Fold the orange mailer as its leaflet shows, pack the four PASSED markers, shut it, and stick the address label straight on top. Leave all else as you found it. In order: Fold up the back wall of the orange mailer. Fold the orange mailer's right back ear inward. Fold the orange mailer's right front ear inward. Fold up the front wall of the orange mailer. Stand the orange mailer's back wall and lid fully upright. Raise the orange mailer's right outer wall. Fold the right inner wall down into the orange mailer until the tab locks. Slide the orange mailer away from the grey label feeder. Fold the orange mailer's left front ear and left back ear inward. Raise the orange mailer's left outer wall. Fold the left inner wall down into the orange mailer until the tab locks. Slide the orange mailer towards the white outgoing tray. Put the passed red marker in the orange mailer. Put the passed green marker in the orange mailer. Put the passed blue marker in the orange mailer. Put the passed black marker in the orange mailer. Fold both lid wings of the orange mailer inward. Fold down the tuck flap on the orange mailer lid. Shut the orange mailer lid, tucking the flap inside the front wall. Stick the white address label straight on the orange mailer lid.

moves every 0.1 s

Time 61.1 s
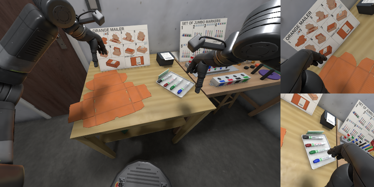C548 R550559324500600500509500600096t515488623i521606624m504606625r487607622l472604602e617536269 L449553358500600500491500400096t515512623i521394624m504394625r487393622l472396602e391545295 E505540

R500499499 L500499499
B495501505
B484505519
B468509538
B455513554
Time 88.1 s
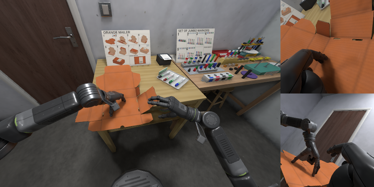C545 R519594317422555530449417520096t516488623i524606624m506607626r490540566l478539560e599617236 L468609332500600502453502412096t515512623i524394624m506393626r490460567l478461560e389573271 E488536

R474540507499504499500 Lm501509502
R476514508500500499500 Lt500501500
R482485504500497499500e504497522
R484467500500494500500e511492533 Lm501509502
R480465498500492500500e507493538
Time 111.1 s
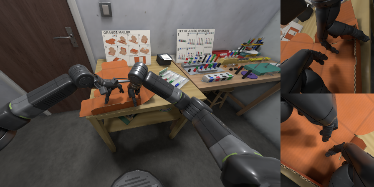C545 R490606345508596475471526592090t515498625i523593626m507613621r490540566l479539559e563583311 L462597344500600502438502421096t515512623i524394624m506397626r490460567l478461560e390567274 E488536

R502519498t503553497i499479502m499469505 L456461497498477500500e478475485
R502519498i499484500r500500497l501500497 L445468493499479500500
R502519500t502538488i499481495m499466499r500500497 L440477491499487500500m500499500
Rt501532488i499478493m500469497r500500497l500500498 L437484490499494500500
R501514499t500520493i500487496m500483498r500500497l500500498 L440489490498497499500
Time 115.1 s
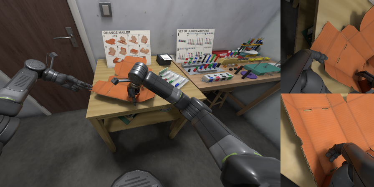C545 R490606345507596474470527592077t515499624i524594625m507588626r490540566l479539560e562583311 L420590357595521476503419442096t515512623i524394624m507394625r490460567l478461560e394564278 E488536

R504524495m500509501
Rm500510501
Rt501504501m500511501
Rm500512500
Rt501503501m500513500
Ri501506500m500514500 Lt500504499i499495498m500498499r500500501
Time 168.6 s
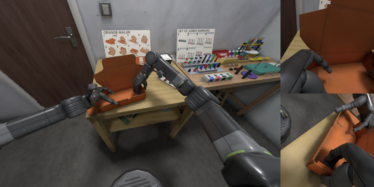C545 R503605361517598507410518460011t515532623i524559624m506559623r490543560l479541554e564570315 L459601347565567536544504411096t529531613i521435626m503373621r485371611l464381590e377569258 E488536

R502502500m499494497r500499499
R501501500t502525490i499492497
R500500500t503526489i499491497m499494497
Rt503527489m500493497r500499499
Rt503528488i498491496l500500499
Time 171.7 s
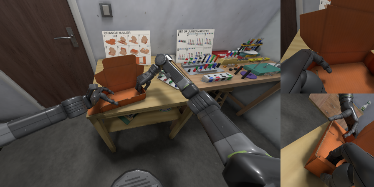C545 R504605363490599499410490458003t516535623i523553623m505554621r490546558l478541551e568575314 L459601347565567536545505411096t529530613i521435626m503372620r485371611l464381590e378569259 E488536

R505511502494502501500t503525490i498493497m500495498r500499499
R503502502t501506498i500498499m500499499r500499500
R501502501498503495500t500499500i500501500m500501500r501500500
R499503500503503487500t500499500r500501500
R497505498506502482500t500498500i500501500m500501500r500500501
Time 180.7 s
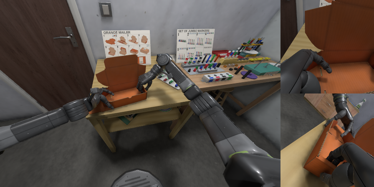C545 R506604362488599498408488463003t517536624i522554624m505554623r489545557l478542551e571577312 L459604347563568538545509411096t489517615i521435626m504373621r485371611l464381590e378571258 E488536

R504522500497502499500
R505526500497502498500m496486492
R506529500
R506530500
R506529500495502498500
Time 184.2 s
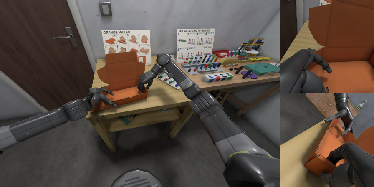C545 R507605364487599501408489462004t517536624i522555624m506555624r489544555l478542551e570575312 L458603347563567538544509411096t519528616i521435626m504365616r484364605l464381590e378571257 E488536

Lt509498500m500511505
Lt510497501m500506503r500500501
Lt506498500m500501500
Lt501500500m500496498
L501499501498501499500
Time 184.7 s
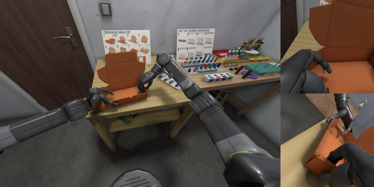C545 R507605364487599501408489462004t517536624i522555624m506555624r489544555l478542551e570575312 L458603347563567539545509411096t527525616i521435626m503369618r484364606l464381590e378571257 E488536

R500503498499500500500 L500495507492504494500t486503500m501495498
L499489512487506489500t490502500m501495498
L503484513486502487500t493505497m501496498
L510485509488497490500t497506495m500500499
L515491506493495495500t501502499m500504501e511493516
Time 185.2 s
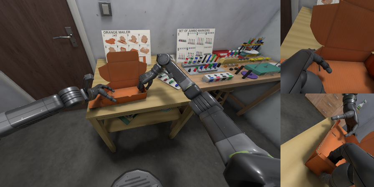C545 R507605364487599500408488462004t517536624i522556625m506555623r489544555l478542551e571576312 L460599351574562525542486410096t515529615i521435626m504361614r484364606l464381590e379564261 E488536

L516496505497496499500t507499501m500506503
Lm502512507
L507500500t503498501m504517510r500500499
Lt501499501m507517510
Lt500499500m509516509
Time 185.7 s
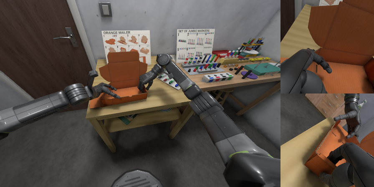C545 R508605364487599500408488462004t517536624i522556625m506554623r489544555l478542551e571576312 L462598353573563527546484413096t521528616i521435626m501363614r484364606l464381590e381564264 E488536

Lm511515509
R498502499 Lm510514508
R499502499499501501500 Lm507513508r500500501
R500502498498504501500 Lt501500500m503514508
R502502498496507501500 Lm499514508
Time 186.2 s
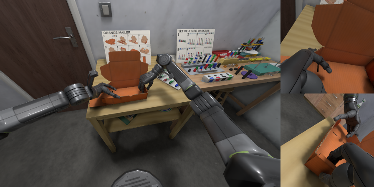C545 R508605364487599499407488464004t517535624i522555624m506554623r489544556l478542551e571576311 L462598353573563528547484413096t522527616i521435626m508364616r484364606l464381590e381564264 E488536

R503504498496508501500 Lm495515508
R503507498497507501500i500496498m499498499 L505500497t499501500m493515508
R503511499498504500500 L502500495501503499500m493514507
R502515499498502499500i500498499 L498499493502503500500m496510506
R501517500m500498499 L492497491504503500500m500504503
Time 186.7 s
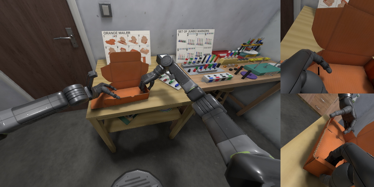C545 R510605365487599499405487472005t516533624i523553623m505554623r489544556l478542551e574578311 L462597352574562527545486412096t521528616i521435626m499371620r484364606l464381590e380564264 E488536

R501519499 L487495489505503501500t499499500m505499499
R501519499497501499500 L485494489506502501500t498498500m510493495
L487495492505502501500t500499500m511490492
L493497496t505501500m503494496
Lt508501500m496500500
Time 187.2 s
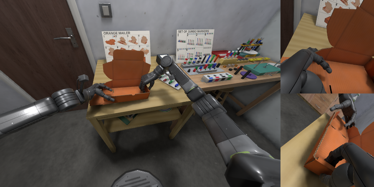C545 R510606365487599500405488472005t516534624i523553623m506554623r489543554l478542551e574578311 L456595348574561530542494409096t523527616i521435626m510363614r484364606l464381590e375564257 E488536

Lt503501500m494502502
Lm496502502
Lt499500500
R500517498
hold
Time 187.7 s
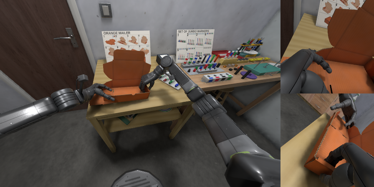C545 R510606365487599500405488472005t516534624i523553623m506554623r489543554l478542551e574578311 L457595348574561530542494409096t526528616i521435626m504365617r484364606l464381590e375564257 E488536

L500500501
hold
hold
hold
hold
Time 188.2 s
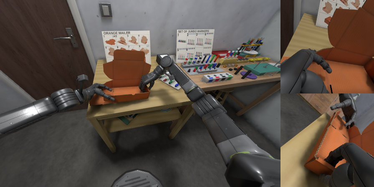C545 R510606365487599500405488472005t516534624i523553623m506554623r489543554l478542551e574578311 L456595348574561530542494409096t526527616i521435626m504365617r484364606l464381590e375564257 E488536

hold
hold
hold
R502511498496497500500 L496498496
R504506497496495500500 L491497491
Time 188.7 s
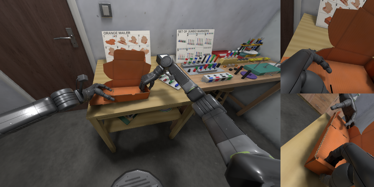C545 R510606365487599499405487471005t516534624i523554624m506554623r489543554l478542551e574578311 L456595347574561529542494409096t526527616i521435626m504365617r484364606l464381590e374564256 E488536

R503502497497496498500 L489496488
R501498497499498495500 L490495486
R499496497501500492500i499495498 L491494485
R498496497502500491500m500495498 L490494485t502501499
R498497497501500494500 L490495486t504503498
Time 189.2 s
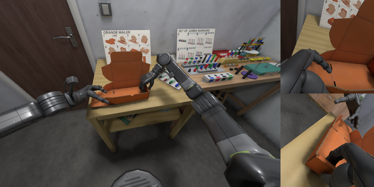C545 R511605363497600499405497468005t516536624i523556624m506555623r489544555l478542551e572575311 L451592340574561530542493409096t527528616i521435626m504365617r484364606l464381590e370562247 E488536

R499497498 L490496487t505504498
L494498491t504503498
R500499499500500500500
Lt501505497
hold
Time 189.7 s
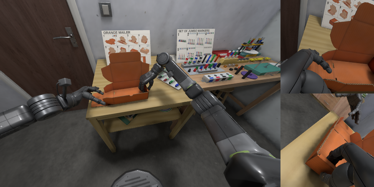C545 R510605363499600499405499468004t517536624i523556624m506555624r489544556l478542551e572574312 L448591337574561530542494409096t532531614i521435626m504365617r484364606l464381590e368561243 E488536

Rt499514495i499493498
hold
R501499499
R501498499 L501499498
hold
hold
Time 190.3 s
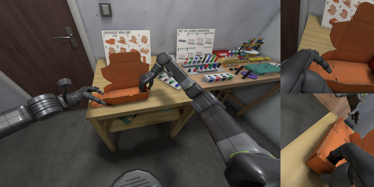C545 R510604363499600499405499468004t517536624i523556625m506555624r489544556l478542551e572574312 L448591337574561529542493409096t533529615i521435626m504365617r484364606l464381590e368561243 E488536

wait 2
Lt498501499i501494501m500502500r500502501
Lt493495503i501481502m501509504r501524512l501508506
Lt489488507i502471501m502518507r503568509l507540515
Lt486484508i502467497m502523507r505588473l514572494
Lt489488505m501518504r505563449l513564467
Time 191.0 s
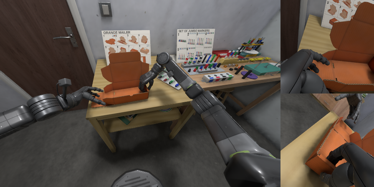C545 R510604363499600499405499468004t517536624i523556625m506555624r489544556l478542551e572574312 L448591337574561529542493409096t521519621i523405627m506384624r487437612l471428603e368561243 E488536

Ll507534458
Lr501503483l502507475
hold
R500499498 L500500498500499500500r500500498
R499499494 L499502496501498501500r500500498l500500498
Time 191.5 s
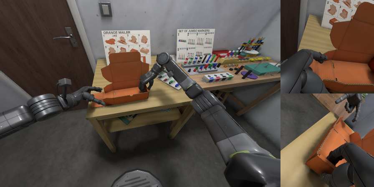C545 R510604363499600499405499468004t517536624i523556625m506555624r489544556l478542551e572574312 L448592336574561530542493409096t515512623i524394624m506393625r490460569l479461561e368561243 E488536

R499499489 L497505492501496502500r500500498l500500499e498502495
R497499482500501500500e513505495 L494506486502494503500r500500498e497503490
R496499475 L492508480503493503500e495504484
R494499469500501500500 L491509476503493503500
R494499467500501500500 L491509474502493503500
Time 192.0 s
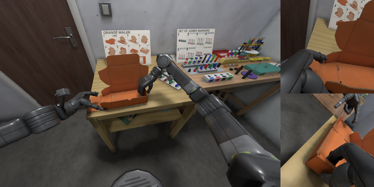C545 R509604355499600500405499468004t516536624i523556625m506555624r489544556l478542551e578577309 L445595331568562538550498413096t515512623i524394624m506393625r490460567l479461560e366562237 E488536

R493500466 L490509473502493503500
R493500466500501500500t498514496i499493497 L490508473502493503500
R494501469500501500500 L491507476502494503500
R495501473499501501500 L493506479502495502500
R497501481499501501500 L495506485502495502500
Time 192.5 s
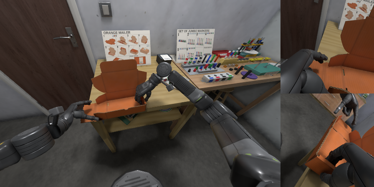C545 R505605339499600500404499470005t516536624i523556624m506555624r489544556l478542551e584582304 L439600318560564548560504420096t515512623i524394624m506393625r490460567l479461560e364564227 E488536

R498501488 L497505491501496502500
R499500494 L499503496501498501500
hold
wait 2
Rt499511496i499495498m500496498
Rt500504499i500498499m500499499
